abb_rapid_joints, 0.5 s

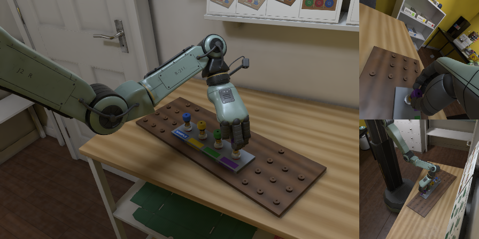R joints -1 31 70 -37 -113 103, 636 -108 893, 0 -1 -100, -39 -92 1, 18, tips 19 36 148, 31 73 150, 8 74 149, -13 52 67. Torso joints 706. Base. Camera 142 -632 1473, 43 70 -57, 80 -58 -12
MoveAbsJ [-1.4,31.3,69.8,-37.1,-113.3,102.9], vmax, fine, tool0;
g_MoveTo 18.4;
Set_thumb [19.4,36.4,148.5];
Set_index [30.8,73.4,150.1];
Set_middle [7.8,74.5,149.3];
Set_ring [-13.4,52.1,67.4];
Set_torso [706.3];
Set_base [0.0,0.0,0.0];

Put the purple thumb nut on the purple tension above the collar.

MoveAbsJ [-1.2,31.1,70.1,-36.8,-113.0,102.0], vmax, fine, tool0;
g_MoveTo 20.6;
Set_thumb [19.4,35.4,148.5];
Set_index [31.0,74.4,150.0];
Set_middle [7.9,75.6,149.3];
Set_ring [-13.4,51.5,67.3];
Set_base [-0.1,0.0,0.0];
